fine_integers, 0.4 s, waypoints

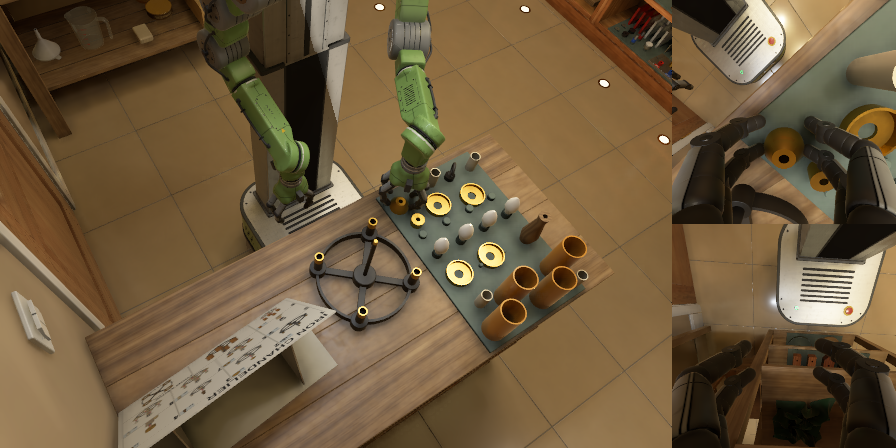R 171 -185 702, 0 0 -100, -8 100 0, 70, tips 18 -43 147, 18 43 147, -18 43 147, -18 -43 147. L 376 21 883, 0 -1 -100, 68 74 0, 42, tips 18 29 146, 18 -28 146, -18 -29 146, -18 30 146. Base. Camera 833 -576 2029, -36 31 -88, 53 84 8
17148,-18523,70180,-1289,31359,-57,6989,1842,-4335,14685,1842,4254,14675,-1842,4254,14675,-1842,-4253,14675,37618,2113,88310,11366,29223,-93,4165,1842,2932,14559,1842,-2833,14569,-1842,-2936,14600,-1842,3002,14590,0,0,0

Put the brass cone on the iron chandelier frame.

17177,-18525,70176,-1289,31363,-62,7008,1842,-4318,14686,1842,4290,14677,-1842,4290,14677,-1842,-4289,14677,37570,2137,88183,11370,29232,-101,1046,1842,2503,14653,1842,-2458,14603,-1842,-2471,14657,-1842,2437,14644,13,-1,0
